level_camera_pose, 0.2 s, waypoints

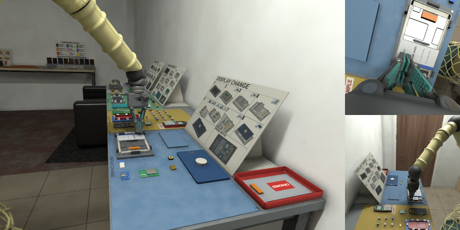R -126 313 818, 8 97 -24, -95 1 -30, 1. Base. Camera 354, 2 29 96, 100 -5 0
R469578454508597476405501470001 B500500500

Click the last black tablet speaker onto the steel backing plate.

R469580454508597476405500470000
